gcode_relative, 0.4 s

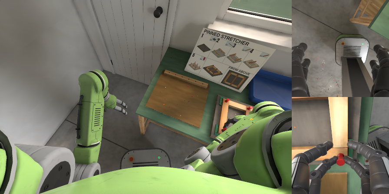R 232 -460 71, 0 0 -100, -89 46 0, 27, tips 19 -21 147, 18 21 147, -18 12 147, -18 -12 148. L 352 164 146, 0 0 -100, 0 -100 0, 126, tips 18 74 147, 18 -74 147, -18 -74 147, -18 74 147. Base. Camera 96 -3 745, 48 -2 -88, -5 -100 0

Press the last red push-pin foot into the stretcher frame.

T1 G91 G1 X-0.3 Y0.4 Z-14.3 A0.0 B0.0 C0.0 S26.9
